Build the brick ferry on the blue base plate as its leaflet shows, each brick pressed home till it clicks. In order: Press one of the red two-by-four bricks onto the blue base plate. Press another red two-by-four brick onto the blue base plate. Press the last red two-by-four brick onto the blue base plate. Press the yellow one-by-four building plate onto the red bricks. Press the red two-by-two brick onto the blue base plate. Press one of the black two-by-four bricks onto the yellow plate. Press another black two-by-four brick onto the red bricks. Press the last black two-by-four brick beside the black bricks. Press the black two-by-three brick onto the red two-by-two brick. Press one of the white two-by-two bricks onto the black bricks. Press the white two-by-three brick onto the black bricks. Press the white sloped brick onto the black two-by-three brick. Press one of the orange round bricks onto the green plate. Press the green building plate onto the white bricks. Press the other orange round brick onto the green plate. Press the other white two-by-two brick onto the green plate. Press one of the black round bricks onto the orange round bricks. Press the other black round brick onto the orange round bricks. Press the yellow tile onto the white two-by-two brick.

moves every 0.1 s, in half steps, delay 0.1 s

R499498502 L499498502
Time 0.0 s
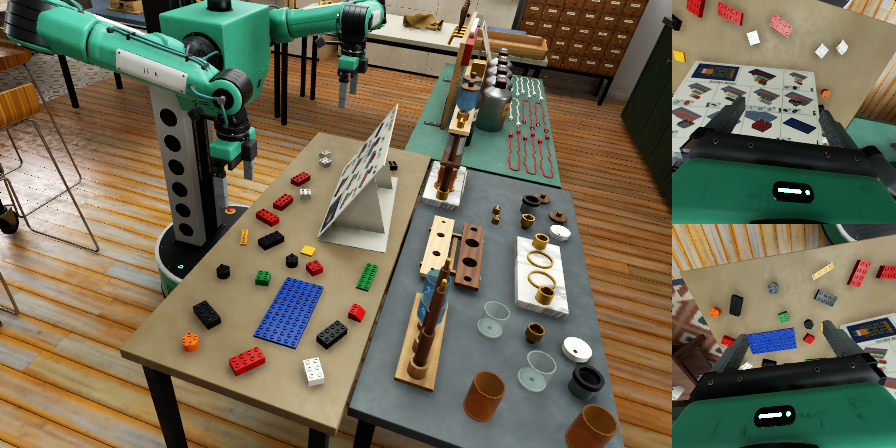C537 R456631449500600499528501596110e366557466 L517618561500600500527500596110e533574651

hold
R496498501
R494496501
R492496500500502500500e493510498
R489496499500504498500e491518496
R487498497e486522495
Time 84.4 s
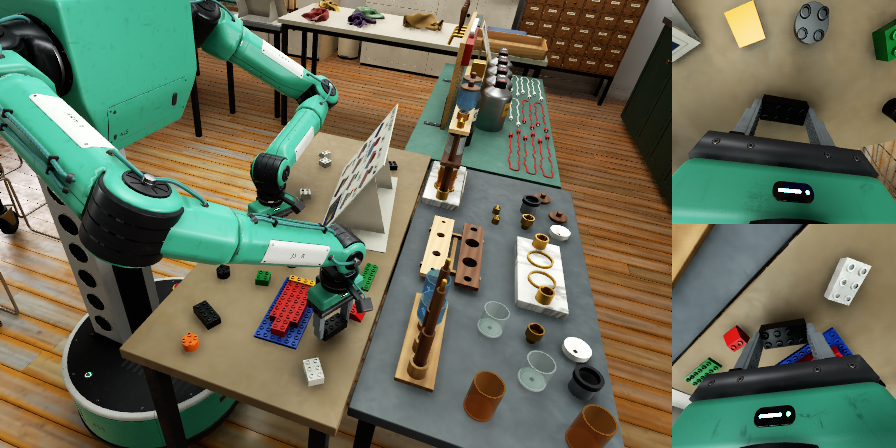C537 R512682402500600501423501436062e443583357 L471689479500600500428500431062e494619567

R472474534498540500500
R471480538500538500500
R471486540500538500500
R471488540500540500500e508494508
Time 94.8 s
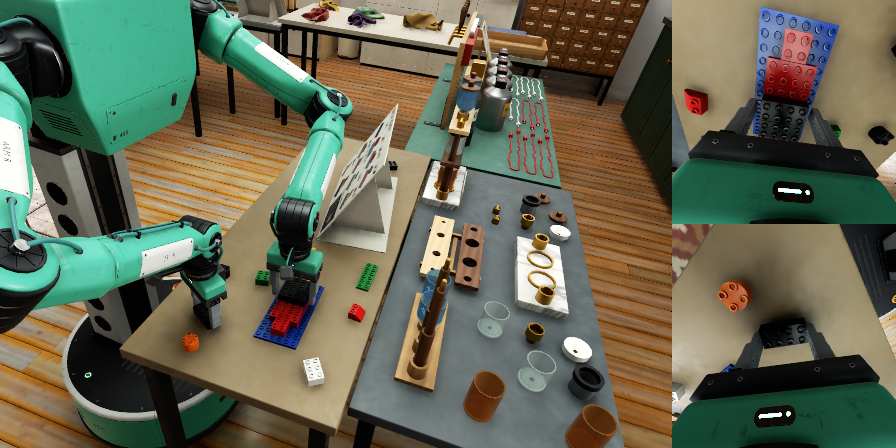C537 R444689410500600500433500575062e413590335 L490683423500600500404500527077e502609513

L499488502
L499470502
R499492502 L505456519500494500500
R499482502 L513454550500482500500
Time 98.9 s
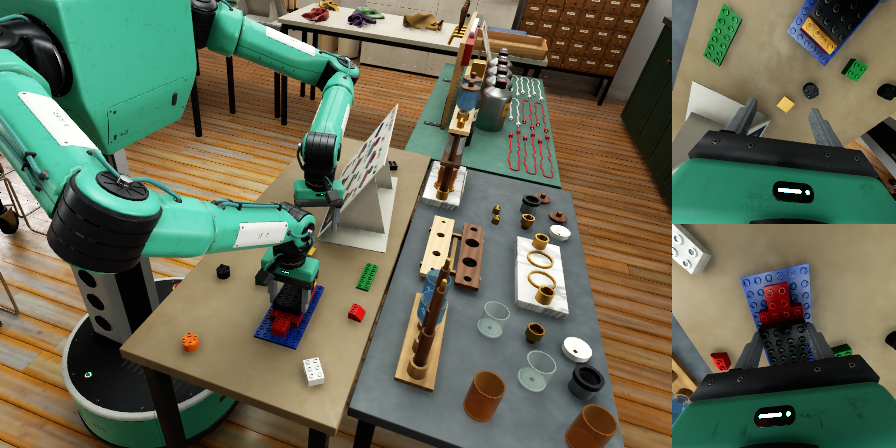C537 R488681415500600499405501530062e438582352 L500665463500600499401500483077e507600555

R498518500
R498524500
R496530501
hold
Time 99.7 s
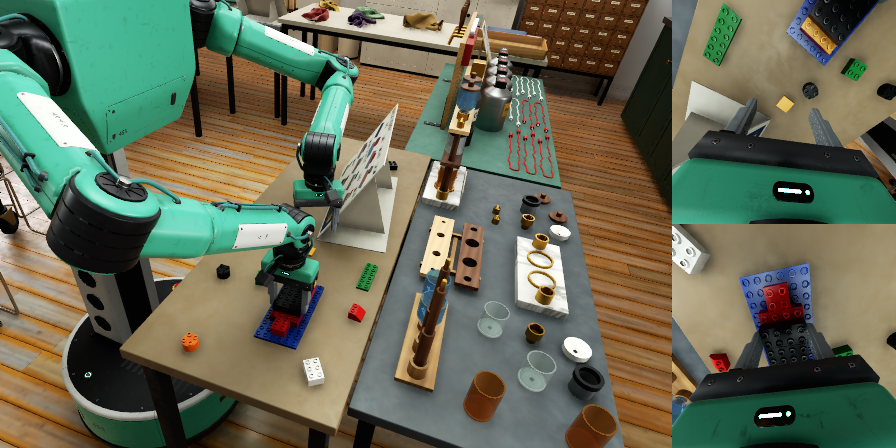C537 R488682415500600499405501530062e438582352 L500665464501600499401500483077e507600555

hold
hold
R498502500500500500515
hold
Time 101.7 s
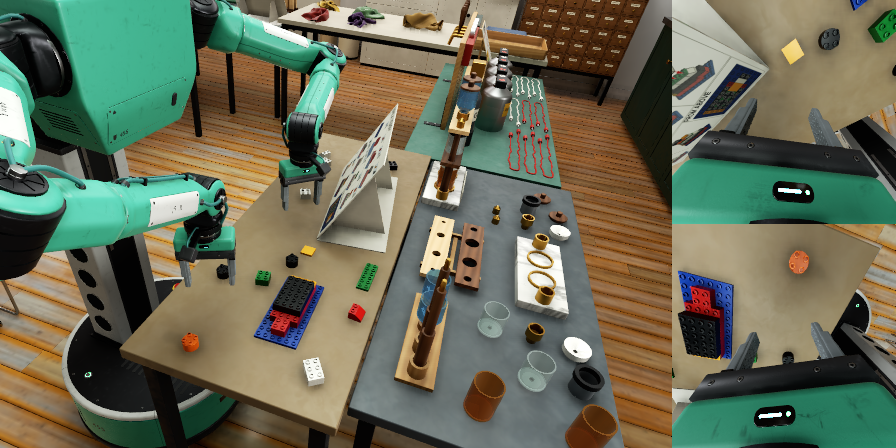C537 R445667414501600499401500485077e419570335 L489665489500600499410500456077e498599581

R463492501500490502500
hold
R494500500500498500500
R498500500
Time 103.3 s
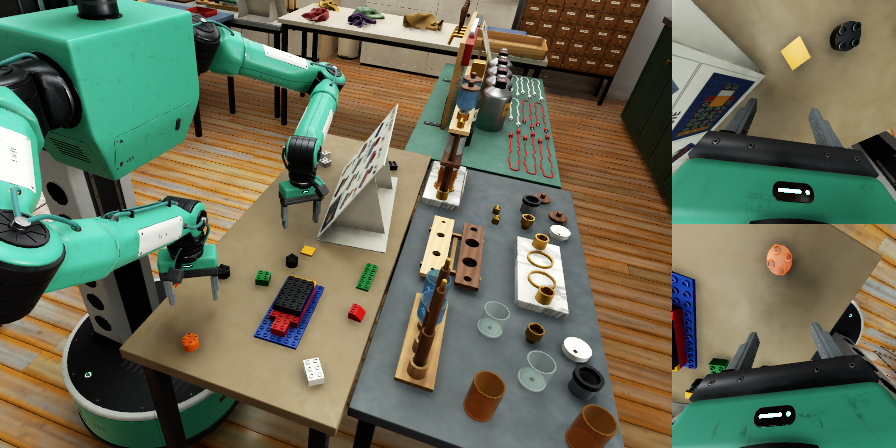C537 R437680414500600500403500476077e417584334 L489680489500600499410500456077e499613581

hold
hold
L500466500500496500473
R498498500 L498430500500490502500
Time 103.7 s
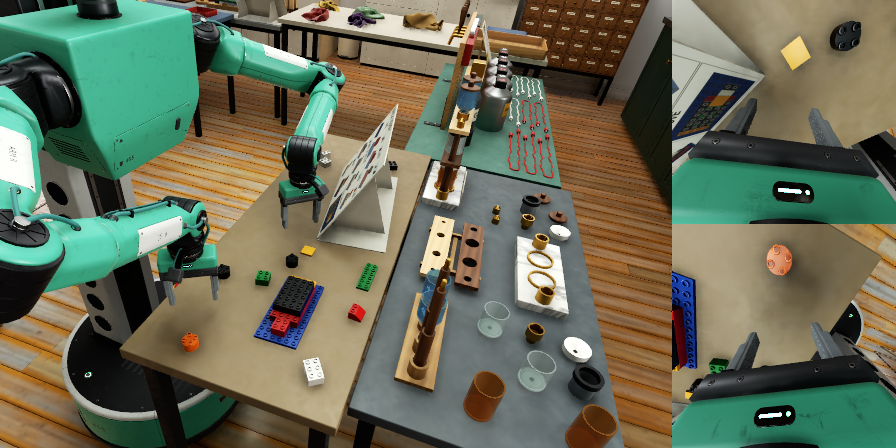C537 R437680414501600500403500476077e417584334 L489680489500600499410500456076e499613581

L498404500500486502500
L498392500500486502500
L498386500500486502500
L498384499501486504500e517450496
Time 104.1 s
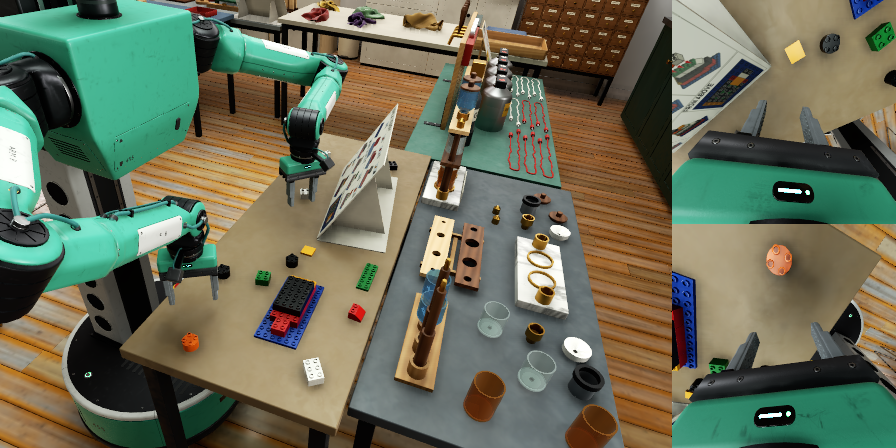C537 R437680414501600500403500476077e417584334 L489659490500600499415499448050e501606582

L498386499501484504500e518446489
L498386500501484504500
L496384501501484504500
L498386500500486502500
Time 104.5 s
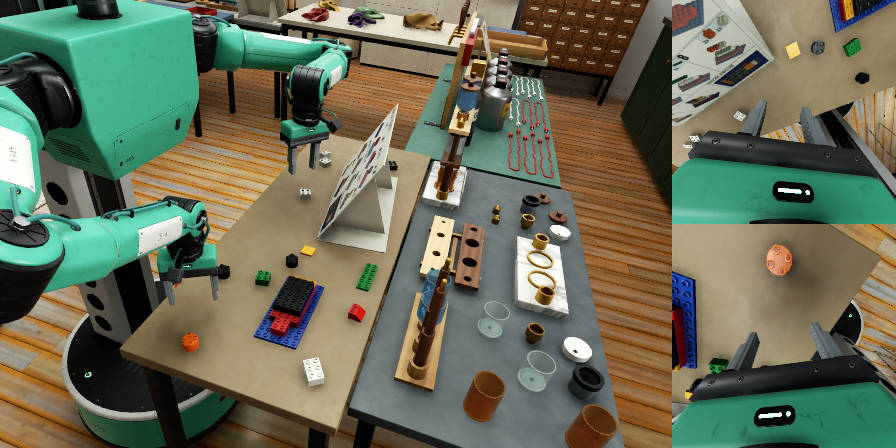C537 R437680414501600500403500476077e417584334 L489636490497600499421497438050e504596581

L501388506500486502500
L506390515501486504500e502430508
Re500500500 L517404541501484504500e483426539
L529424567500484502500e465448565
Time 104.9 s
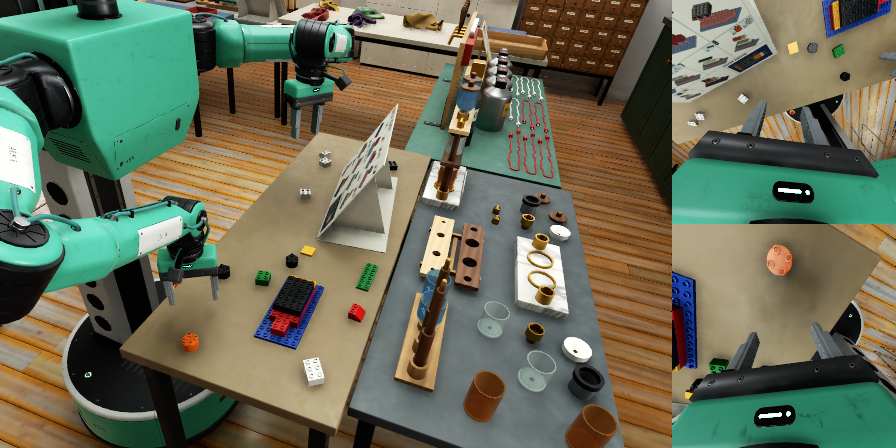C537 R437680414500600500403500476077e417584334 L490613492496600498428496430050e505584580

L539454587500484502500
L544480598501484504500
L547494602501484504500
L547498602500486502500
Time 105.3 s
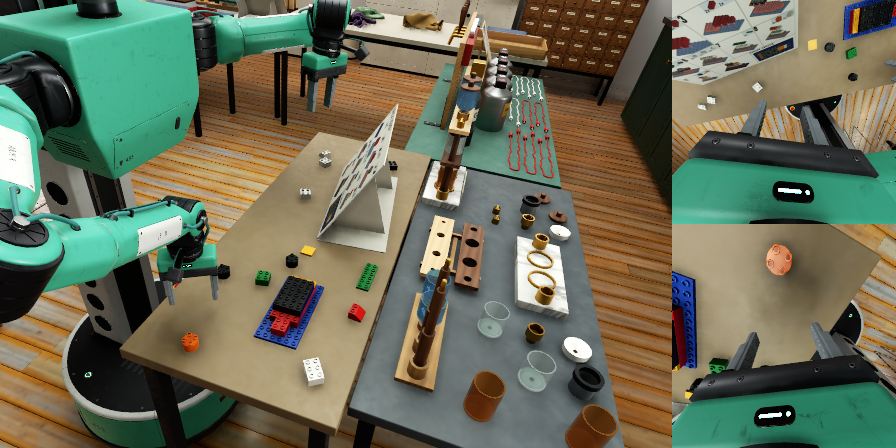C537 R437680414501600499403500476077e417584334 L498604510494600498437494422050e495577596

L545500602502486501500
L545498602502486501500
L549498601502484501500
L550498599502484501500
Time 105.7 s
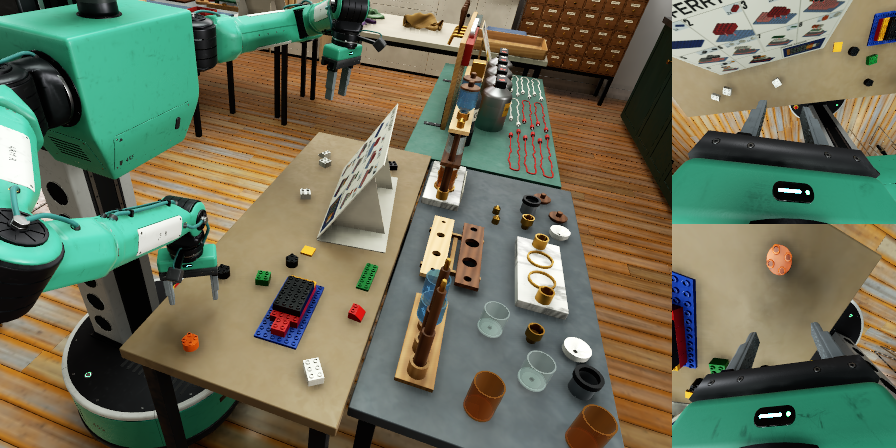C537 R437680414501600499403500476077e417584334 L508605532492600498446494416050e480579613

L556500597500484502500
L561500594500486502500
L566498590502486501500
L571498585504484501500
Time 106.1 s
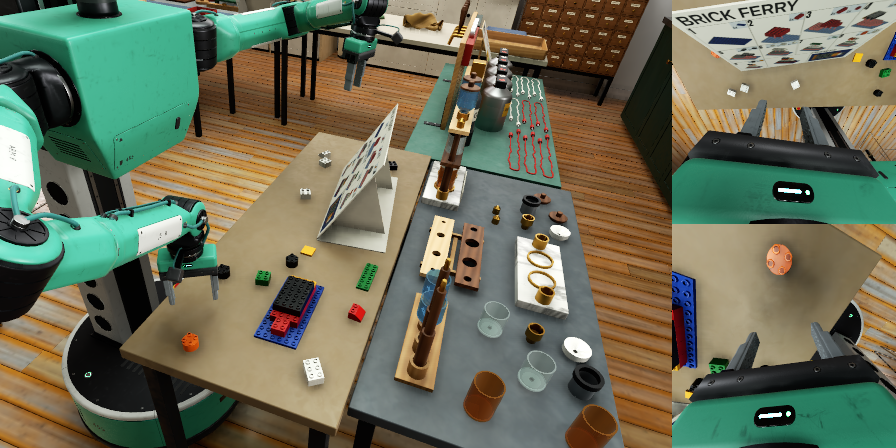C537 R437680414501600499403500476077e417584334 L520605552490599497455493411050e470579621

L576498580502484501500
L579498577502486501500
L581498576502486501500
Re502500500 L581498574504486501500e530496480
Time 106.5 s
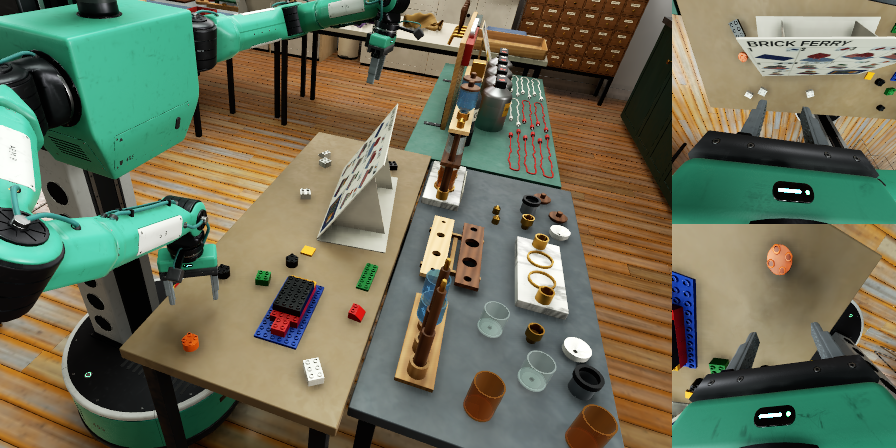C537 R437680414501600499403500476077e417584334 L536605570488599497466493406050e469579621

L581498574504484501500
L580498572504484499500
L578514571504486499500
L575532566504486501500
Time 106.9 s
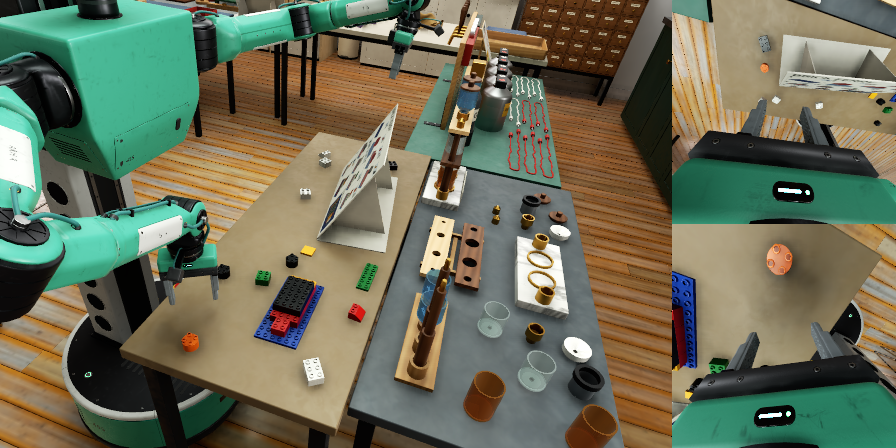C537 R437680414501600499403500476077e417584334 L552605586487599497477494403050e475579617

L558562551504484501500
L537588532504484501500
L519604516504486501500
L505610503502486501500
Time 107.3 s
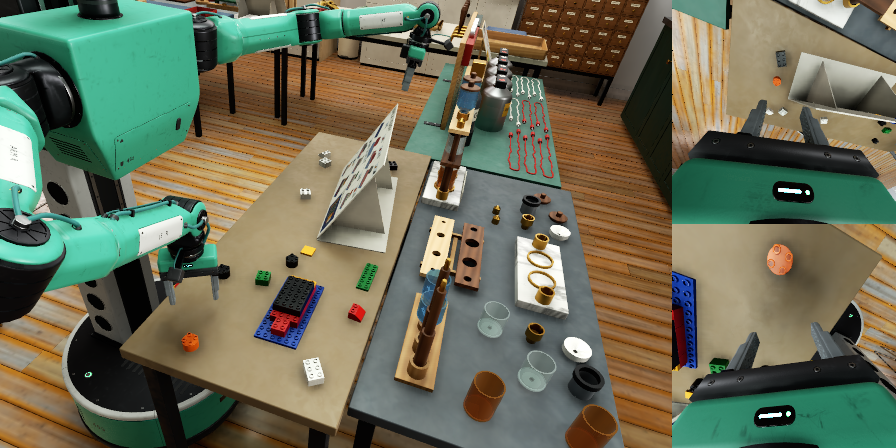C537 R437680414501600499403500476077e417584334 L563620597485599497488495401050e481581612

L500610498502486501500
L497612497502484501500
L497610497502484501500
L497612497502484501500
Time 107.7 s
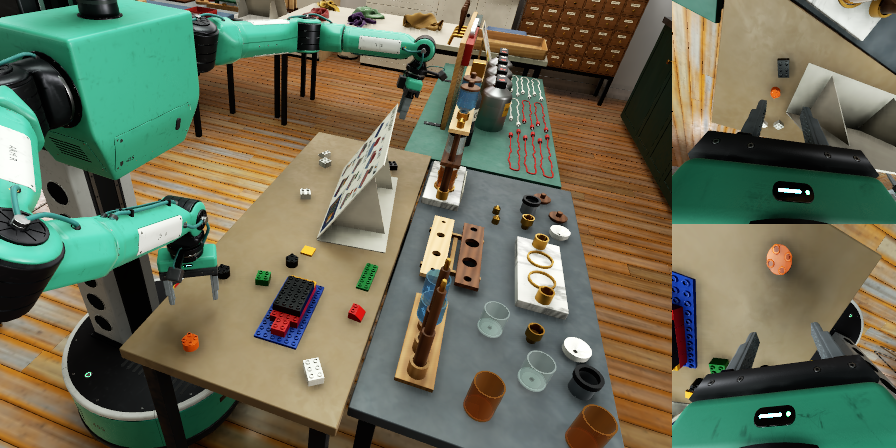C537 R437680414501600499403500476077e417584334 L564640597483599497497497400050e481587612

L498610499502486501500
L496608499502486501500
L498604499502486501500
L498596499502486501500
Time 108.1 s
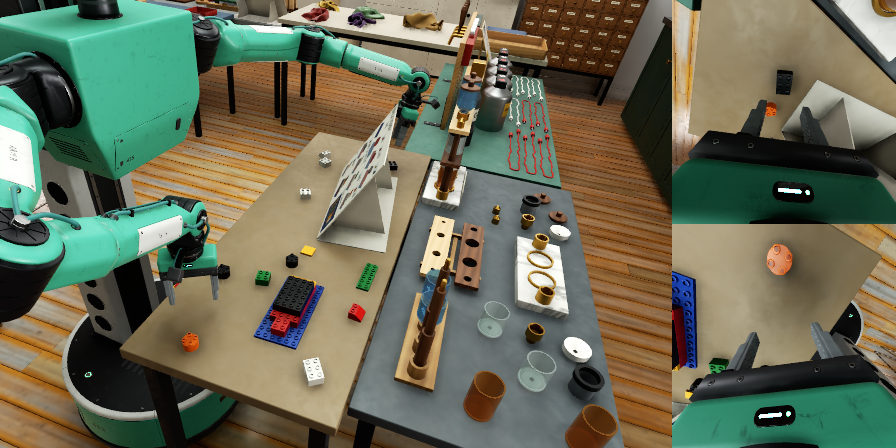C537 R437680414501600499403500476077e417584334 L563667597481598497509499400050e483594609

L498578499502490500500
L496556499502494500500
L496528501502496500500
hold
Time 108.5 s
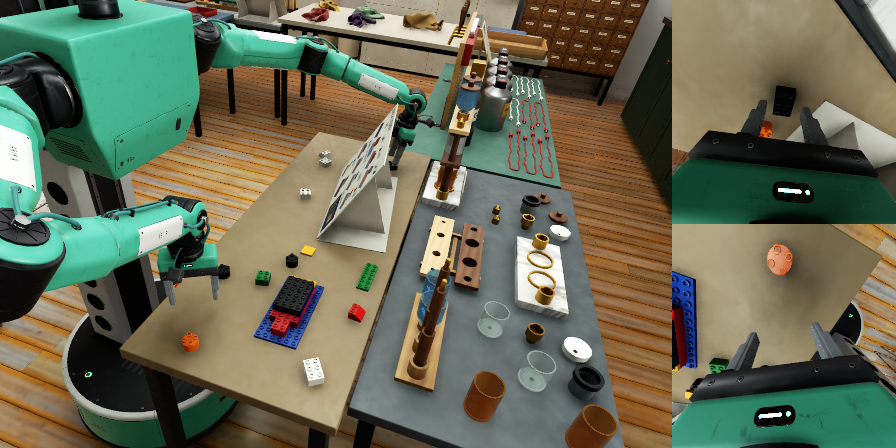C537 R437680414501600499403500476077e417584334 L563683597480598497516500401050e485600605

hold
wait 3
L497496497
hold
hold
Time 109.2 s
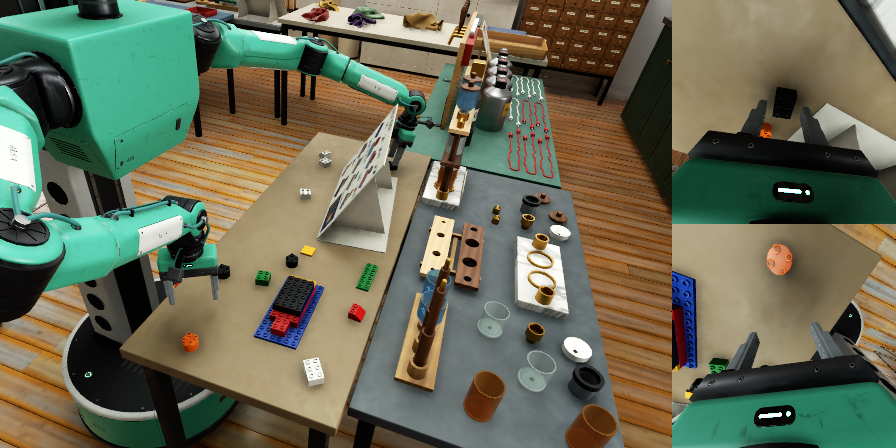C537 R437680414500600499403500476077e417584334 L563683597481598497516500401050e486601605

hold
L492500500500500498500
L487506499
L490516501
L494522500
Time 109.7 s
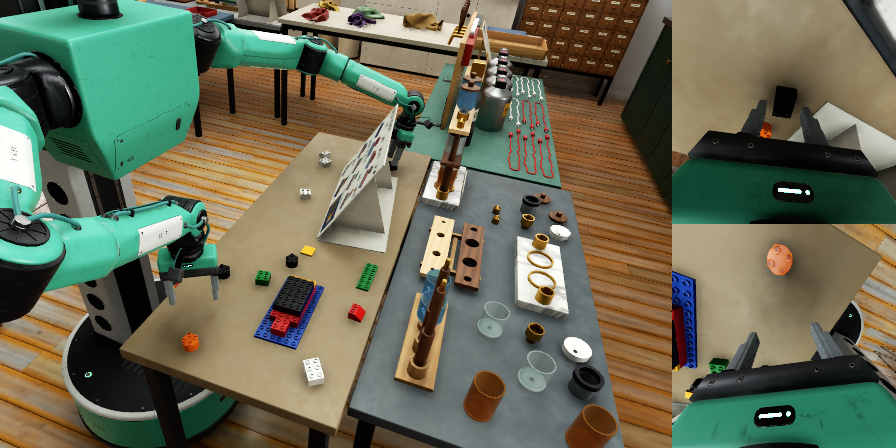C537 R437680414501600499403500476077e417584334 L562684597481598497516500401050e484600606

L498520499
L498512499
hold
hold
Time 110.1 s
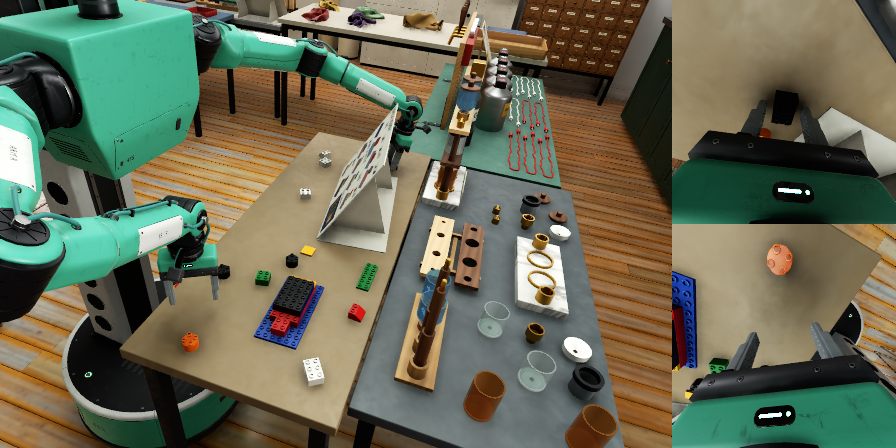C537 R437680414500600499403500476077e417584334 L562688597481598497516500401050e485602605

L498496499500500500460
L498498499500500500460
L500498498500500498460
L498498500500500498490
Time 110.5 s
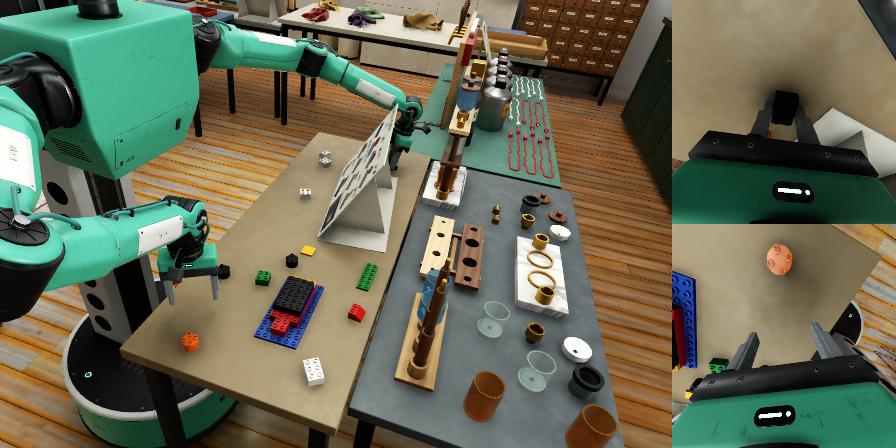C537 R437680414501600499403500476077e417584334 L562688597481598497516500401031e485602605

L498498500500500500490
L498498499500500500490
hold
hold
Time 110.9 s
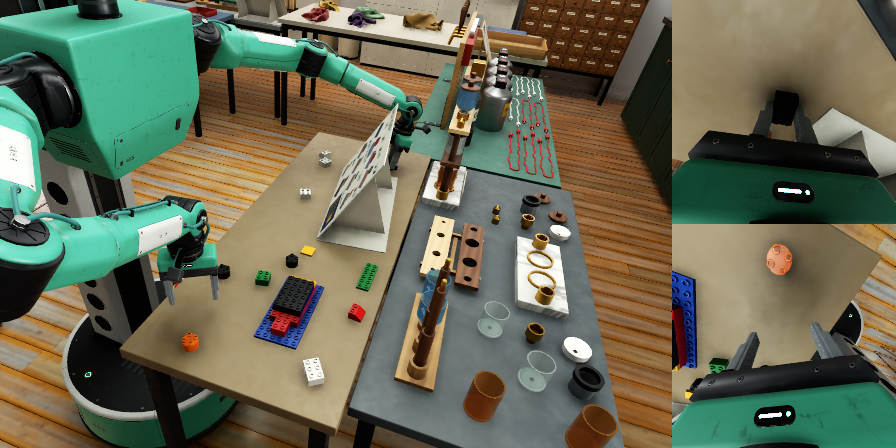C537 R437680414501600499403500476077e417584334 L562688597481598497516500401030e485602605

hold
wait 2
L498486500
L498470500
L498436499500496500500
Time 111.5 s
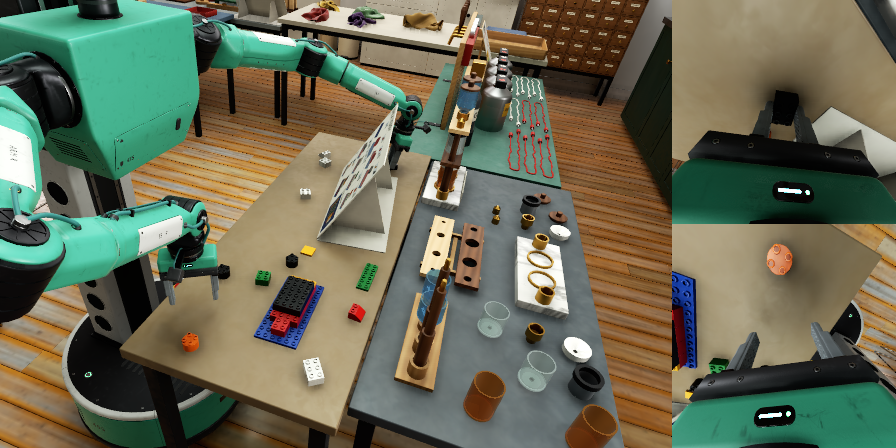C537 R437680414500600499403500476077e417584334 L562687597482598497516500401030e485602605

L498406499500492500500
L498388499500488500500
L498384499500488500500
L498382499500488502500
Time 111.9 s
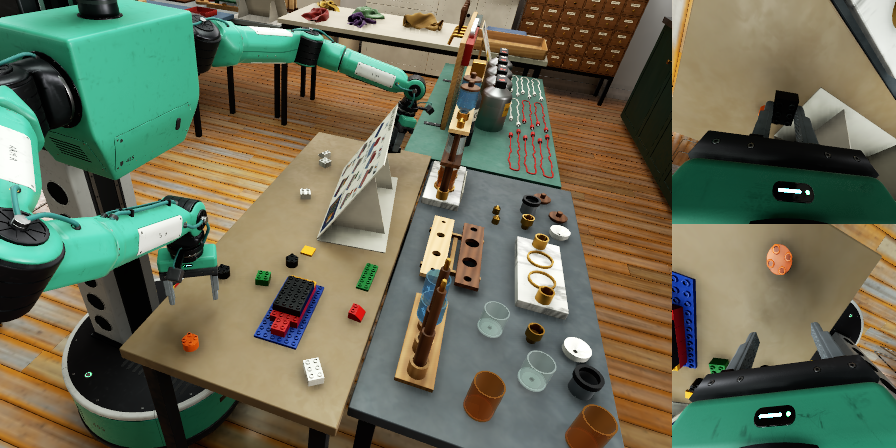C537 R437680414501600499403500476077e417584334 L562668596482598496522500403030e482596610

L498384499499486502500
L500382498498486500500e501468504
L498384499500488500500e504470501
L497384497500488500500e506474499
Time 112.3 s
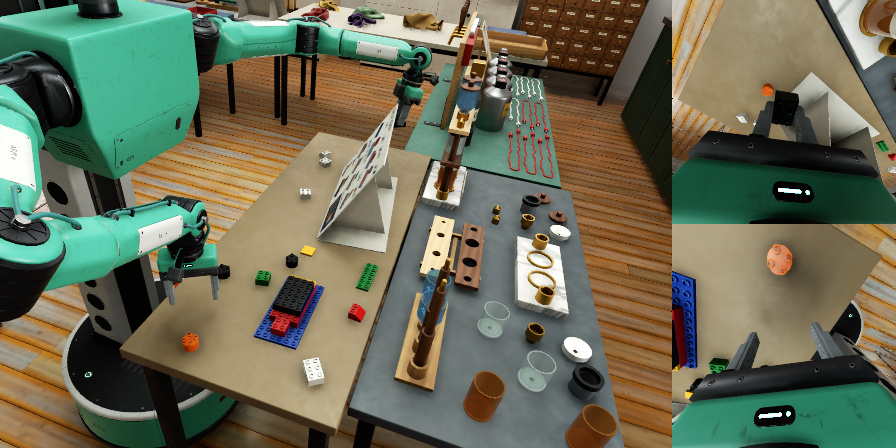C537 R437680414500600499403500476077e417584334 L562647597482598494531499405030e480589613

L494384493500488502500e507474496
L491386480500488502500e508478492
L482396461500488500500e511484493
L471424433500488500500e502488500
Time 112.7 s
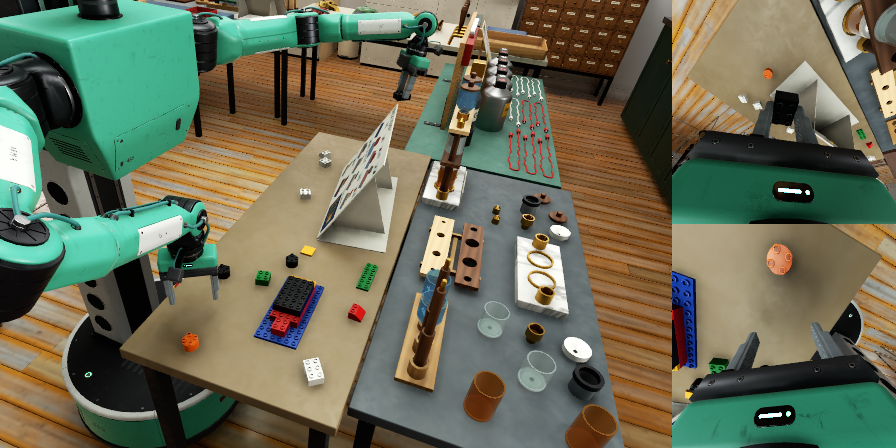C537 R437680414500600499403500476077e417584334 L561623595483598492539499408030e480583613

L461450411500488502500
L455474398499488502500
L452490393498486500500
L451498391498486500500
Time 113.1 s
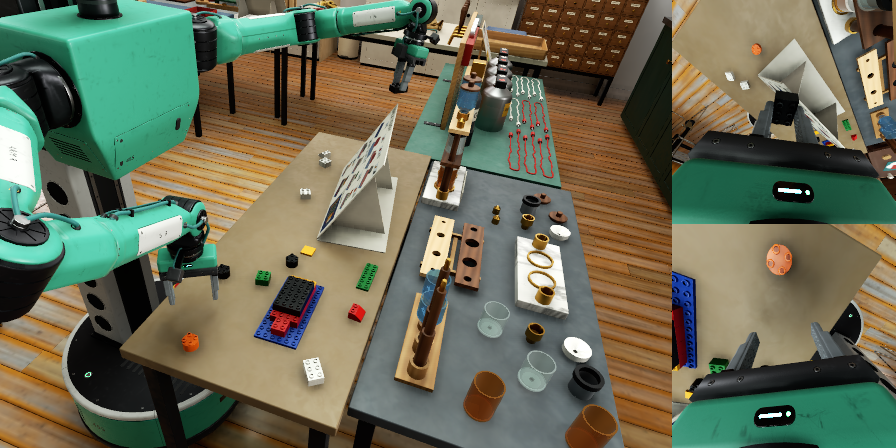C537 R437680414500600499403500476077e417584334 L554612576484598491548500412030e479581613

L452498393499488502500
L451500391499488502500
L451500389498488500500
L453498390498488500500
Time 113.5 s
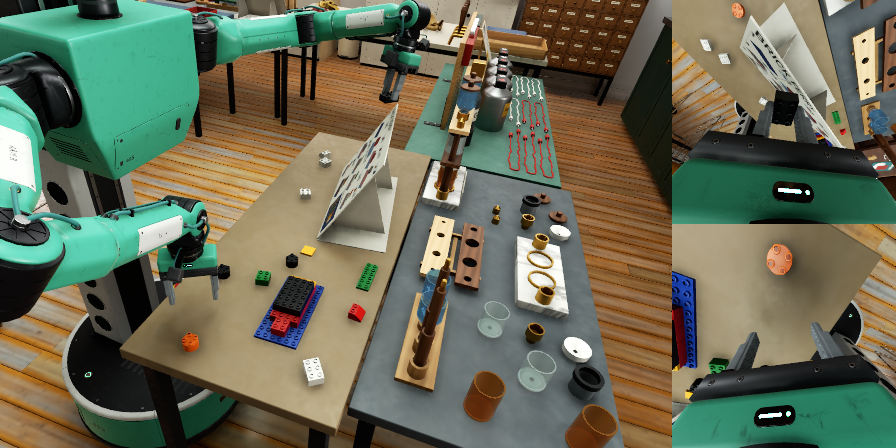C537 R437680414500600499403500476077e417584334 L545612554485598490556500417030e481582612

L451498389498488500500e530500472
L454500392499486502500e531498469
L452498393500486502500
L452498393500488500500
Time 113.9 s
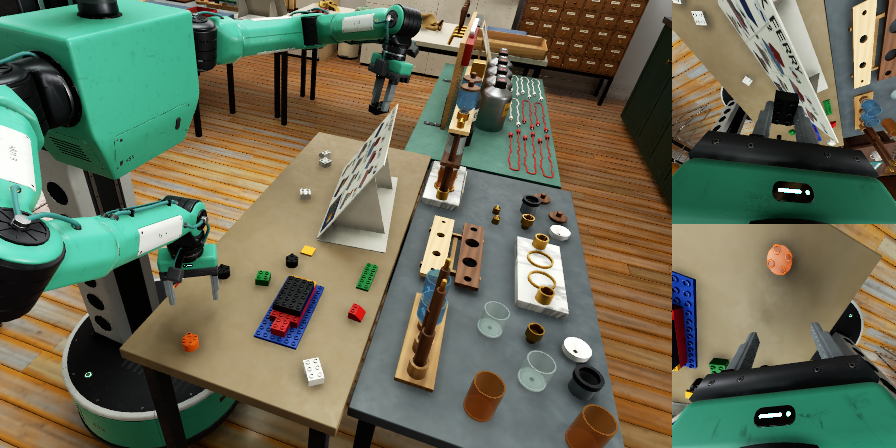C537 R437680414501600499403500476077e417584334 L536612531485598488564500423030e486583607

L451500391500488500500
L454504392498488500500
L452510393498488500500
L453520396498488500500
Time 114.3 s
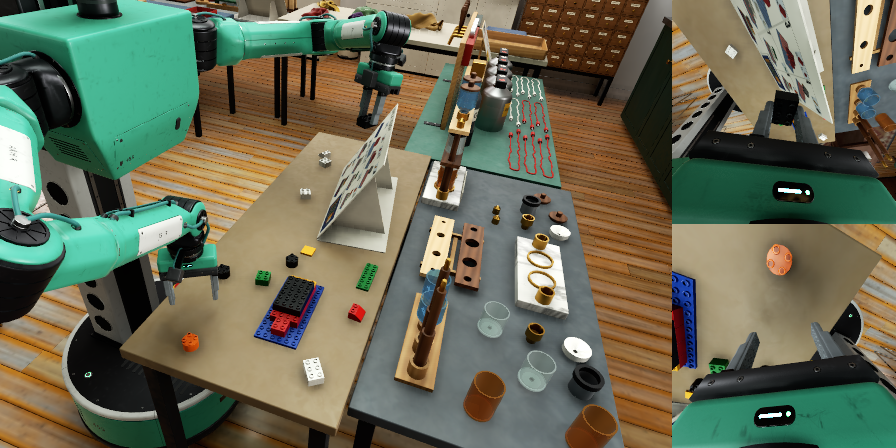C537 R437680414500600499403500476077e417584334 L527612509487598487570500429030e495584597

L455528398500488500500
L456538402500488500500
L457546404500488500500e534520431
L458550408498486500500e530522430
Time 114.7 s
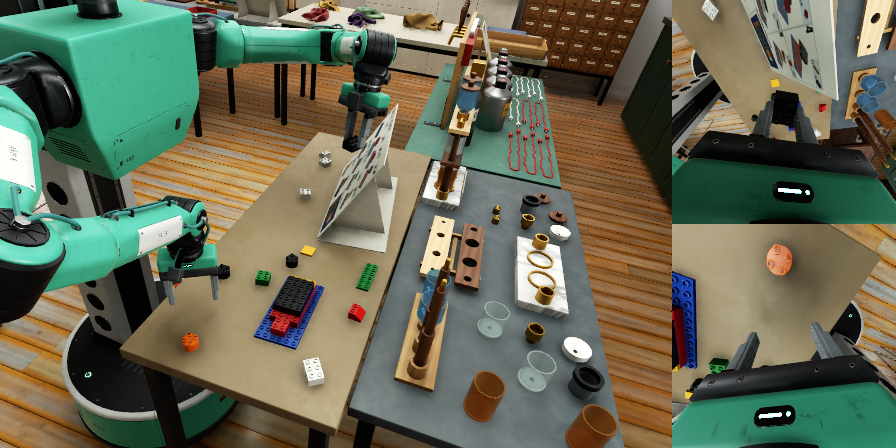C537 R437680414501600499403500476077e417584334 L518619487488598486576500435030e503587584

L458552408498486500500e528524425
L458554408500488500500e526526425
L460554407500488500500
L460554409500488500500
